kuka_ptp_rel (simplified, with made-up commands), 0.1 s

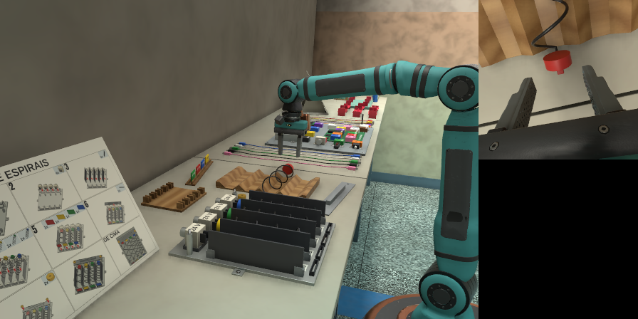R joints 31 0 102 0 79 73, 565 -305 947, 0 0 -100, 97 -25 0, 56. Base. Camera 543 1214 1348, 13 -95 -27, -99 -14 2

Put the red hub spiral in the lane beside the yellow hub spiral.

PTP_REL {A1 -0.01, A2 0.18, A3 1.09, A4 0.00, A5 -1.28, A6 0.00}
